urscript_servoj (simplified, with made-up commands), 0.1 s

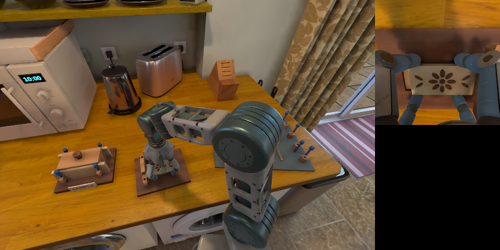R joints -31 -41 10 111 0 59 -10, 306 414 34, 0 0 -100, 13 99 0, 85, tips 0 -51 157, 52 0 157, 0 53 157, -54 0 157. Torso joints 595. Base. Head 21 45. Camera 16 193 623, 66 25 -71, 36 -93 0
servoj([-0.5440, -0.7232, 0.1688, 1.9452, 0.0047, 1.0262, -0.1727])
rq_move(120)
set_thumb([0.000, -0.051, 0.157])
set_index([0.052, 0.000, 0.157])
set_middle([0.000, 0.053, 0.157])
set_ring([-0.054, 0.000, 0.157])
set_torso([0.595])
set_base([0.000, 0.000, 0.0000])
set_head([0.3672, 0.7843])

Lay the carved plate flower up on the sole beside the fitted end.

servoj([-0.5439, -0.7232, 0.1697, 1.9455, 0.0046, 1.0251, -0.1725])
rq_move(113)
set_thumb([0.000, -0.054, 0.157])
set_index([0.055, 0.000, 0.157])
set_middle([0.000, 0.056, 0.157])
set_ring([-0.057, 0.000, 0.157])
set_base([0.000, 0.000, -0.0004])
